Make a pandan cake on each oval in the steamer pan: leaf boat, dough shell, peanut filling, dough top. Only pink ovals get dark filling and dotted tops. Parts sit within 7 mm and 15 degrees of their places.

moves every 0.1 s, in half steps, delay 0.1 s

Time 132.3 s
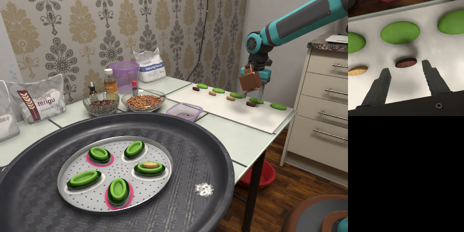C528 R578602483500600500579500439053

R501520499500500500493
R500512497
R500506497
hold
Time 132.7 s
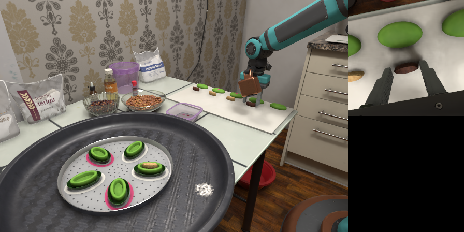C528 R578606483500600500579500439046

hold
R501498499500500500492
hold
hold
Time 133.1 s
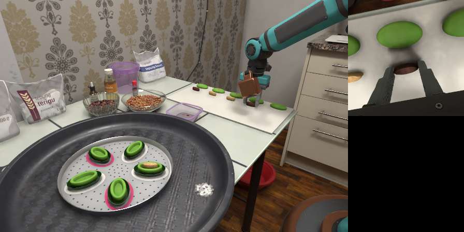C528 R578607483500600500579500439040

hold
R500498497500500500494
hold
hold
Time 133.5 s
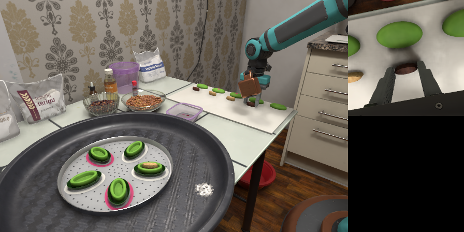C528 R578607483500600500579500439037

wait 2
R501486499
R500472497
R499446496
R492426489
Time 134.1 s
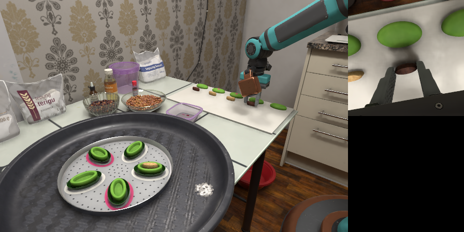C528 R578604483500600500579500439036

R471416467500504500500
R450420443500508500500
R427444420500512500500
R419468409500514500500
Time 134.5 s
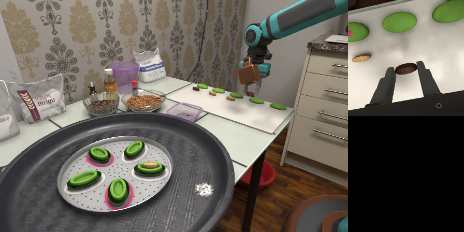C528 R573590476500600500577500436036

R410488403500516500500
R409494401501516501500
R410498400500516503500
R410500400499514501500
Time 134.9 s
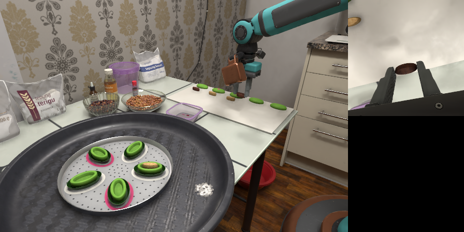C528 R557588460501600501571500429036

R410500400499514501500
R408500400499514501500
R410500400499514501500
R410500400499514501500
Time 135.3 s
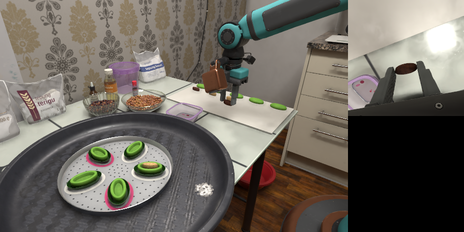C528 R541588443501600501564500423036

R409500401499516501500
R409500401499516501500
R409500401499516501500
R410498400499514501500
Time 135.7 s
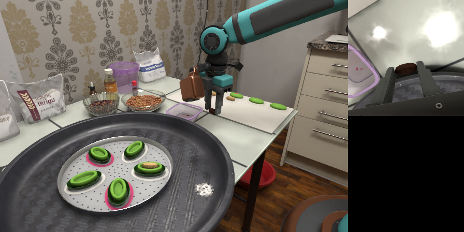C528 R525588426501600501556500417036

R409500401499514501500
R409498401499514501500
R409500401499516501500
R409500401499516501500
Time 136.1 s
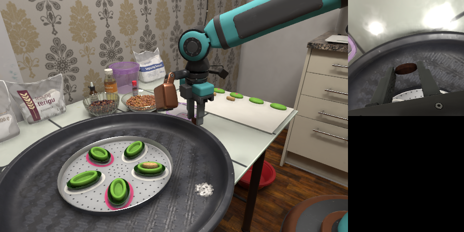C528 R509588409501600500549500413036

R410500400499514501500
R409500401499514501500
R409500401500514503500
R409500401499516501500
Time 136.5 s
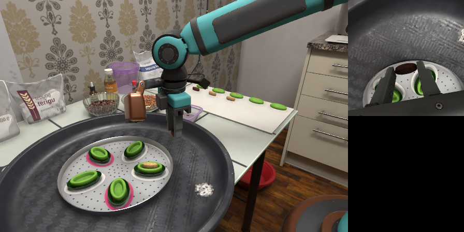C528 R493588391501600500541500409036

R409500401499516501500
R410502403499516501500
R412508404499514501500
R416516409500514500500
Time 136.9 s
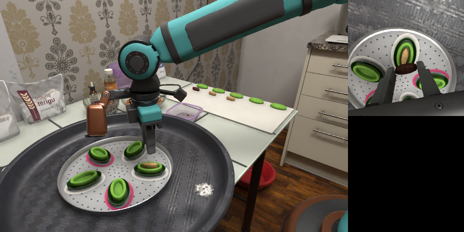C528 R476588374500600500531500405036

R427526420500512500500
R444534437499510501500
R466532460
R483526480
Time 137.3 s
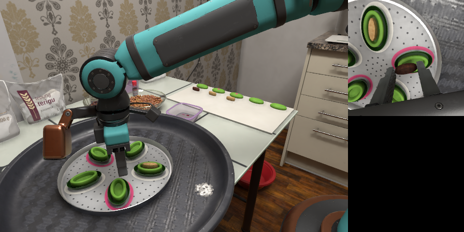C528 R464593360501600501525500403036

R494514494
R500508500500500500500
hold
hold
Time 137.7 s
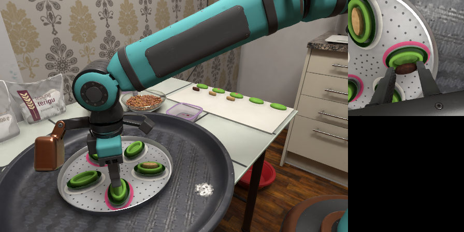C528 R462596359500600500524500403036

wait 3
R504496501
R504496504
hold
R503496503
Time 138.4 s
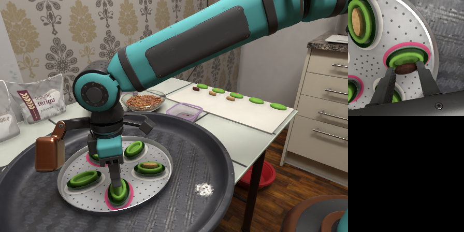C528 R462596359500600500524500403036

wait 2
R501508499500502500500
R500518497499504501500
R500526497
R501526499
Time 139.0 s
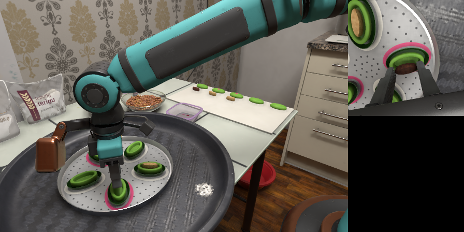C528 R462599359500600500523500403036

R503520500
R503512500
hold
R500498500501502501517
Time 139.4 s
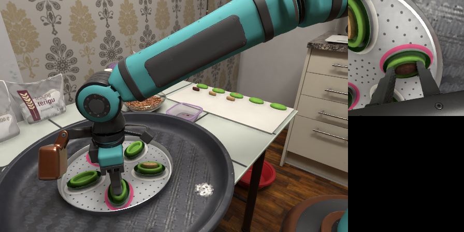C528 R462602359500600500522500403036

hold
hold
hold
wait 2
R503486500
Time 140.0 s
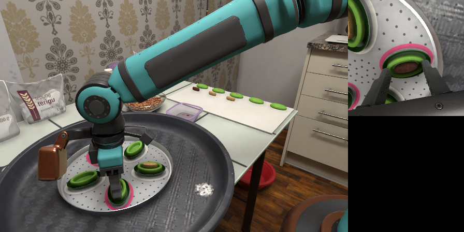C528 R462603359500600500522500402053

R504474501
R510450510500498500500
R520436526500496500500
R539436554500492500500
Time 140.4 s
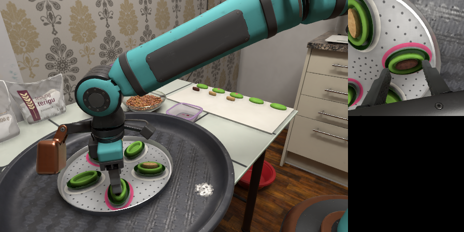C528 R463596360500600500523500403053

R559450580500488500500
R571468598500486500500
R577482607500486500500
R575492608500486500500
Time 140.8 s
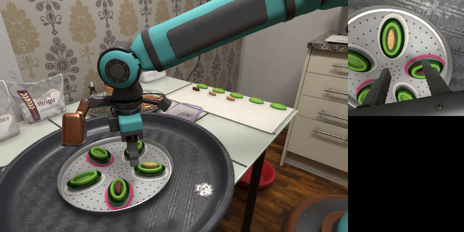C528 R474589376499600500530500405053

R578496608500486500500
R578498608501484499500
R578496608501484499500
R577496610501484499500
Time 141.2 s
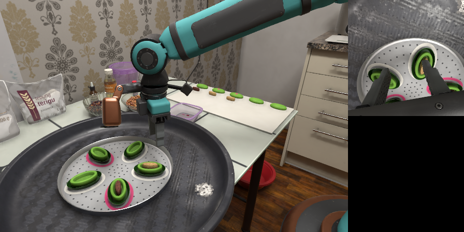C528 R487589395500600500539500408053

R578498608501486499500
R578498608501486499500
R577498607501486499500
R575498608500484500500
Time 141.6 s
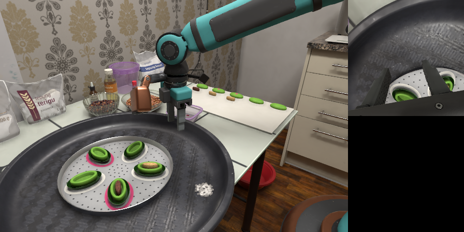C528 R501589414500600500547500412053

R575498608500484500500
R577496610501484499500
R578498608501486499500
R578498608501486499500
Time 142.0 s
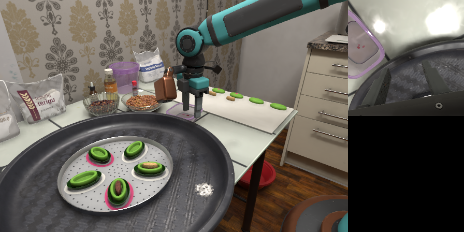C528 R514589433500600499556499417053

R577498607503486500500
R575496608503486500500
R575498608501484499500
R577498610501484499500
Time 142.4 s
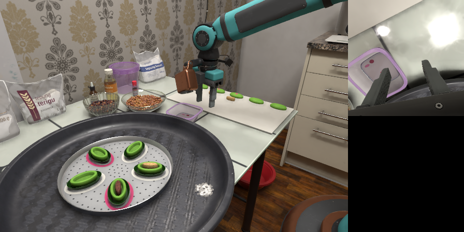C528 R528589452500600499563500422053

R575498608501484499500
R575496608501486499500
R575496608501486499500
R577498610501486499500
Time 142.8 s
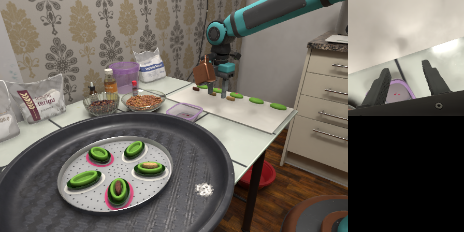C528 R541589471500600499570499429053

R575500608501486499500
R574506607501486499500
R570514603501486499500
R560530584501488499500
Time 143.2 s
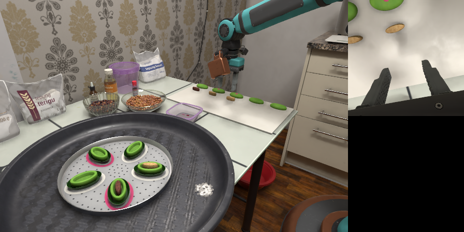C528 R555590490500600499576499435053

R545542563501490499500
R525542537
R511534517
R503518503
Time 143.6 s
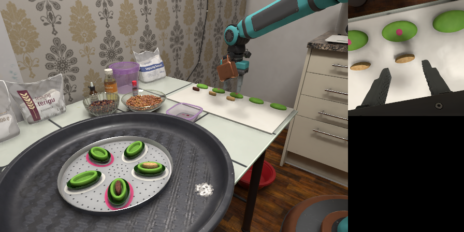C528 R561598499500600499579499439053

hold
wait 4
R500498497
R499498496
hold
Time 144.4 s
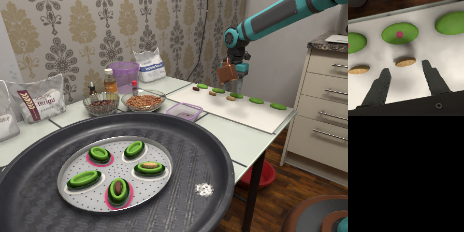C528 R561599499501600500579499439053

hold
hold
R501508499501500501500
R501518499
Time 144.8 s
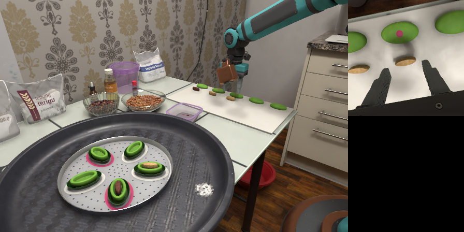C528 R560599498500600500579500439053

R501528499
R499530499501498501500
R499526499
R500520497500498500493
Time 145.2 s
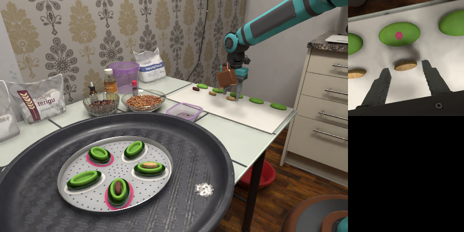C528 R560604499500600500579500439053

R501512499500500500500
R501506499
hold
R500498497
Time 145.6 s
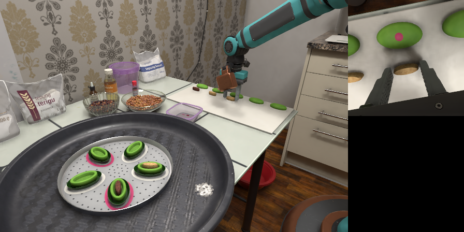C528 R560607499500600500579500439046

R500498497500500500492
hold
R500498497500500500493
hold
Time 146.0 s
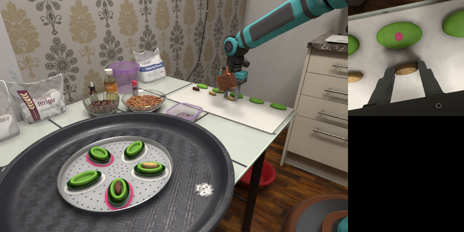C528 R560607499500600500579500439039

hold
hold
hold
R501486499
R500470497
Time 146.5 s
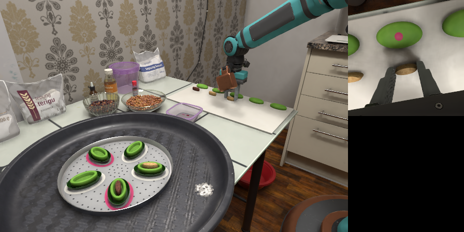C528 R560606498500600500579500439036

R497442494
R489420486500496500500
R466412463501490499500
R444420437501484499500
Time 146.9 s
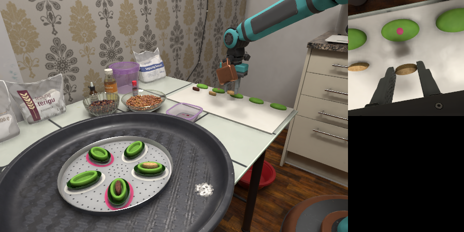C528 R558595496500600500581500441036

R422448414500478500500
R412472404500474500500
R406490399500474500500
R406496396500474500500
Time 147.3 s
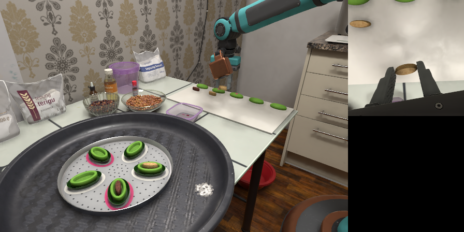C528 R543588481501600501588500453036

R406498396499474501500
R406498396499472501500
R406498396499472501500
R406500396499472501500
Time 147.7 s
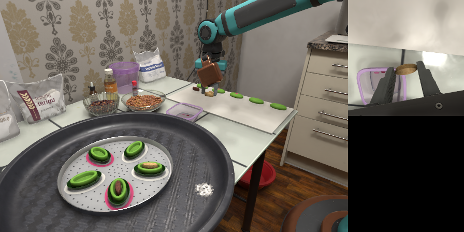C528 R527588463500600501595500468036

R405500397499472501500
R406500399499472501500
R405498397499474501500
R406500396499474501500
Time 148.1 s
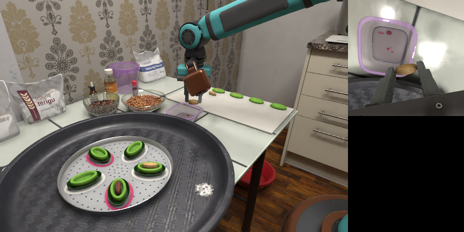C528 R510588445500600501599500484036

R406500396499474501500
R406498399500472500500
R406498399500472500500
R405500397499472501500
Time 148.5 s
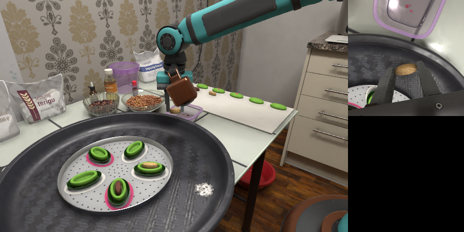C528 R493588427501600501600499501036

R405500397499472501500
R406500399499474501500
R406498399499474501500
R406498399499474501500
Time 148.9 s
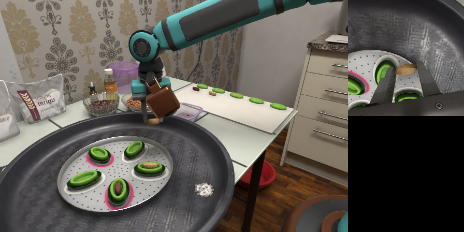C528 R476588409500600501599500517036

R406498399499472501500
R406500399499472501500
R408500400499472501500
R408500400499474501500
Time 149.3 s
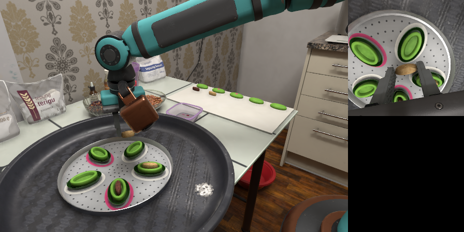C528 R459588391500600501594500534036

R409506401500474500500
R412512404500474500500
R423524416499476501500
R438532431499482501500
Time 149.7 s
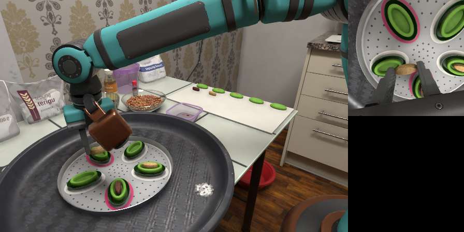C528 R443590374500600501588499548036

R464534457499488501500
R482528479
R496516493
hold
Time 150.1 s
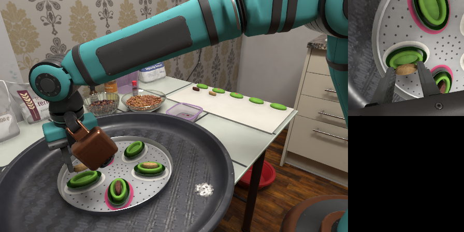C528 R438596369500600500585500553036

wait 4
R503496503
R504496504
hold
hold
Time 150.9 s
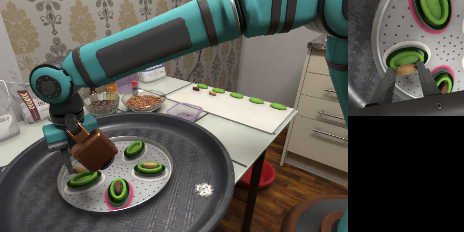C528 R438596369500600500585500553036

hold
R501508501
R503520500
R503528500
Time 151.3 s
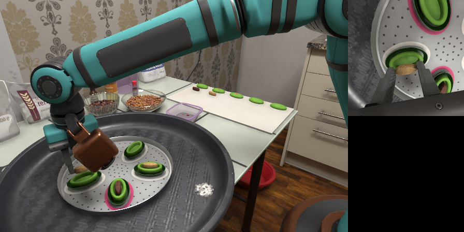C528 R438598369500600500585500553036

R503526500
R501518501
R501512501
hold
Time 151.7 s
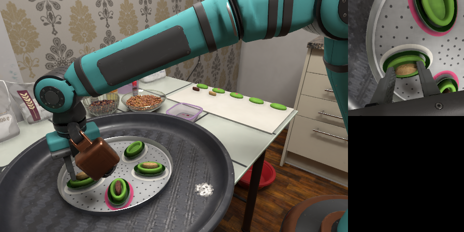C528 R438602369500600500585500553036

R503500500500500500517
R503496500
hold
hold
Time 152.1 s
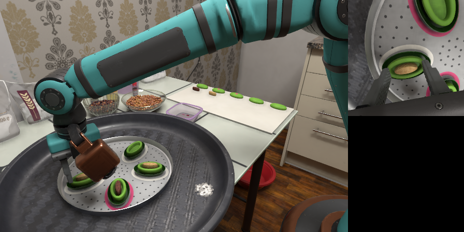C528 R438603369500600500585500553053

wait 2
R503486500
R503472503
R510448513500504500500
R522432529500508500500
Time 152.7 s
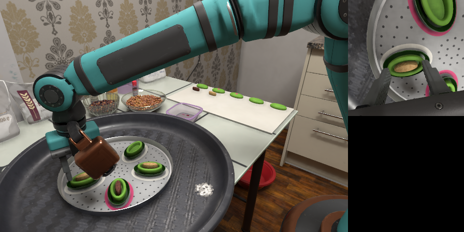C528 R438599369500600500585500552053

R543434558500514500500
R561448585499520501500
R575470605499526501500
R580484610500530500500
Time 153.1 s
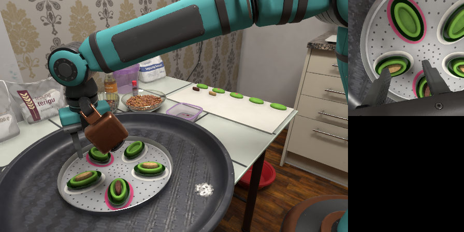C528 R447590382499600500591501542053

R581492611501530499500
R581494611501528499500
R581496611500528500500
R581496611500528500500
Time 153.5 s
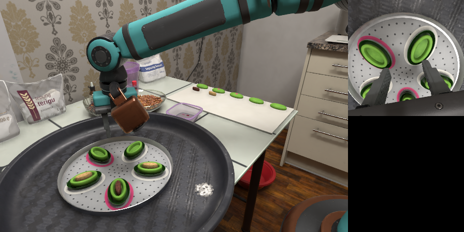C528 R461589402500600500597500526053

R581498611500528500500
R581498614501528499500
R582498613501528499500
R582496613501530499500
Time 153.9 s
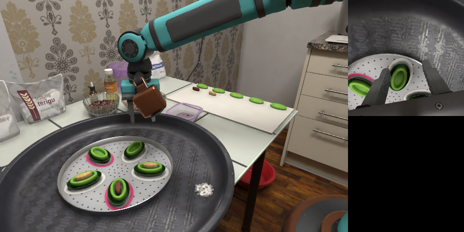C528 R475589422500600499600500508053

R581498611500530500500
R581496611500530500500
R581498611500528500500
R579498613503528500500
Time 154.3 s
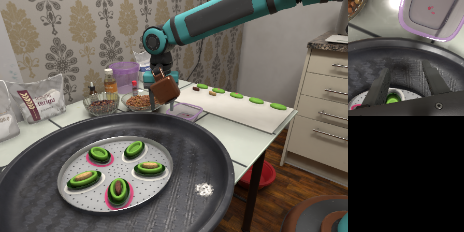C528 R490589441500600499600500490053

R581498611503528500500
R580496610501528499500
R580496610501528499500
R578498611501528499500
